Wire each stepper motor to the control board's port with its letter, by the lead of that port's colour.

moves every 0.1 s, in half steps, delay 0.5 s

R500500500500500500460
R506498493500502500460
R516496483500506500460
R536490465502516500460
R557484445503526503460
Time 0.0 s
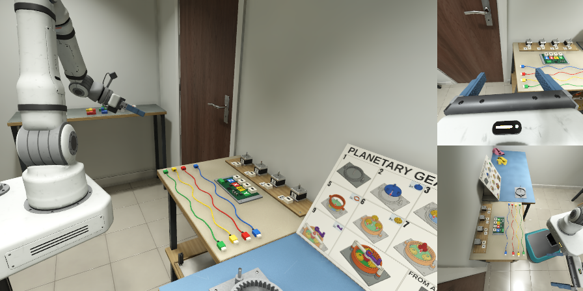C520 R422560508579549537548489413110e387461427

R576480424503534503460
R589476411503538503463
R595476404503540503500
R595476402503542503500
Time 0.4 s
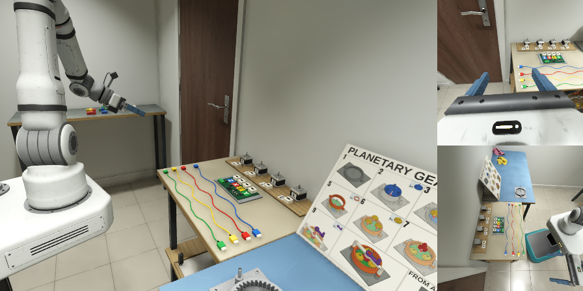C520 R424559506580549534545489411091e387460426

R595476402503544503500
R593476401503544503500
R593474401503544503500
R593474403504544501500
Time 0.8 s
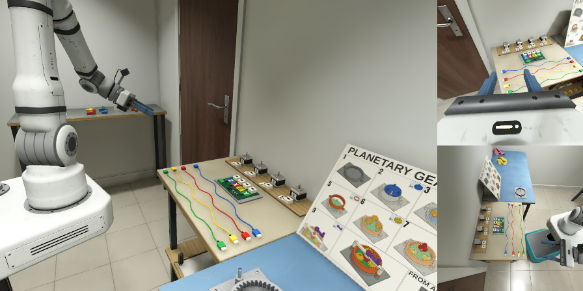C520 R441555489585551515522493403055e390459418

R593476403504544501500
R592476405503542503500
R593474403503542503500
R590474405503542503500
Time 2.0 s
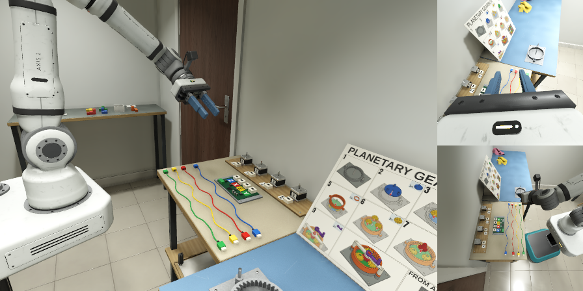C520 R499540427560559446434500425040e398458411

R520494482
R508498493498504500500
hold
hold
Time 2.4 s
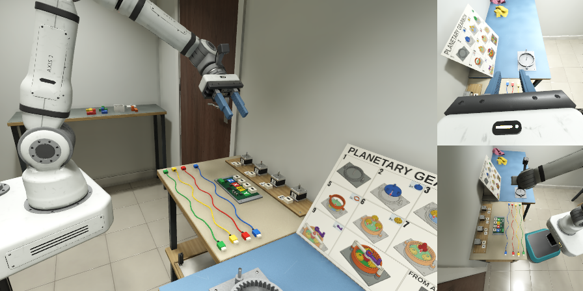C520 R516535409542562433416500446040e412461415

hold
R500502500
R500508500e498508500
R500518500e498518500
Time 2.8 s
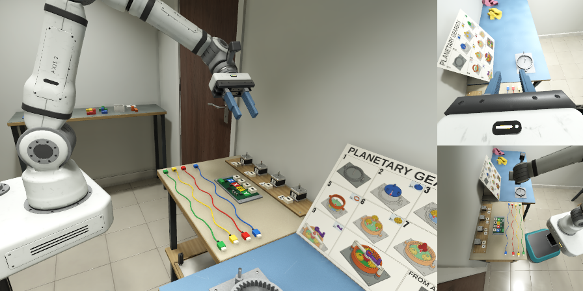C520 R520534405538562431412500452040e417462416

R500526500e496528499
R500532500e498534500
R500540500e498540500
R500548500e500542500
R500554500e502544500
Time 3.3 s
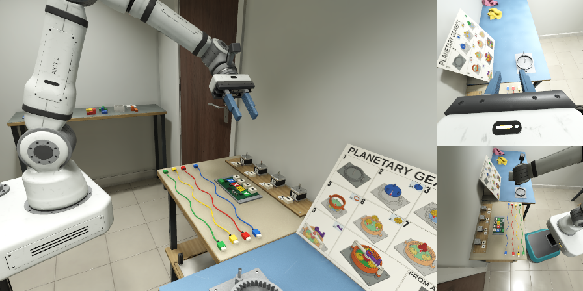C520 R520535405538561431413500452040e418463416

R500550500e502544500
R500544500e500542500
R500542500e498540500
R500540500e498540500
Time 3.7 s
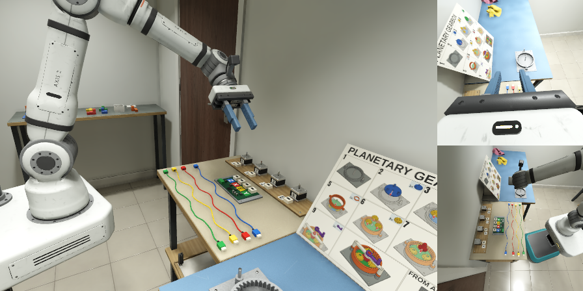C520 R520543405538561431413500452040e418470416

R500540500e498540500
R500538500e498540500
R500542500e498540500
R500540500e498540500
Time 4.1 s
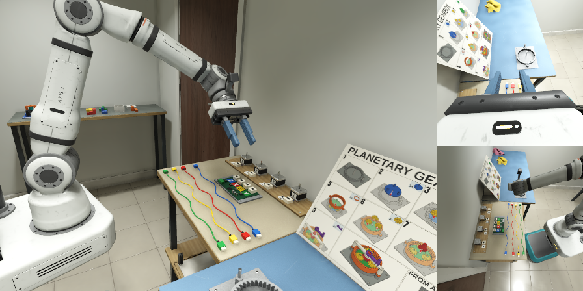C520 R520554405538561431413500452040e418479416

R500538500e498540500
R500538500e496540499
R500542500e498542500
R500542500e498542500
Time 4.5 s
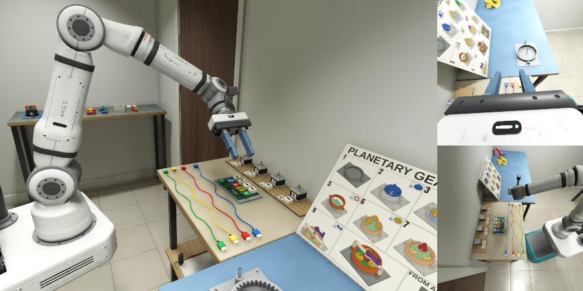C520 R520563405538561431413500452040e418488416

R500542500e498542500
R498542500e498542500
R500544500e498542500
R500542500e498542500
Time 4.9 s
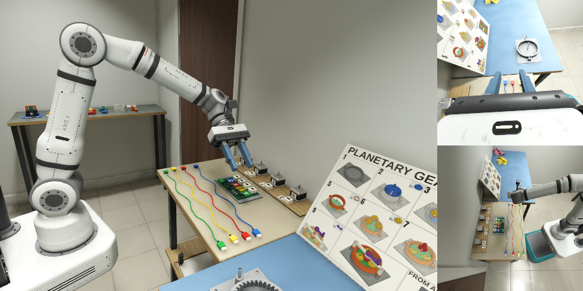C520 R520571405538561431413500452040e418497416

R500542500e498542500
R500540500e498542500
R500540500e498542500
R500542500e498542500
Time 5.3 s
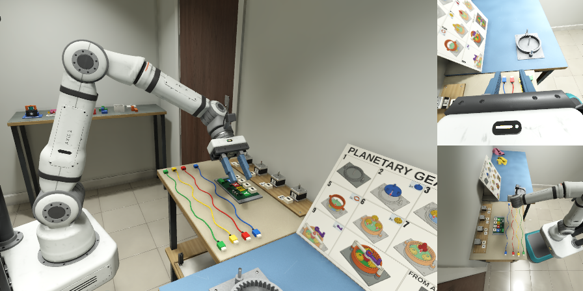C520 R520581405538561431413500452040e418506416

R500542500e498542500
R500544500e500542500
R500542500e498542500
R500536500e496542499
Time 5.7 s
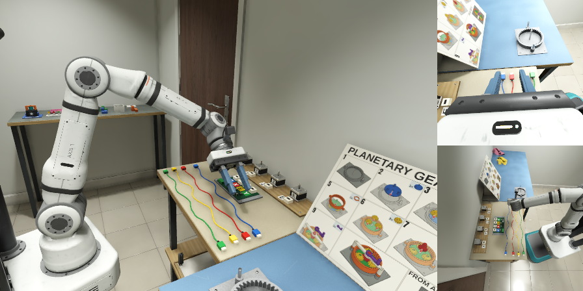C520 R520590405538561431413500452040e418515416

R500524500e495536497
R500516500e495522497
hold
hold
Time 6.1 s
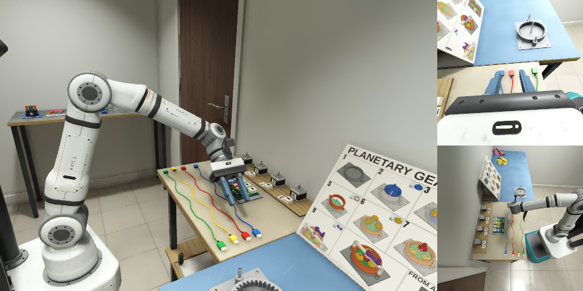C520 R520599405538561431413500452040e418525416

hold
hold
R504510489500500500485
R511522478
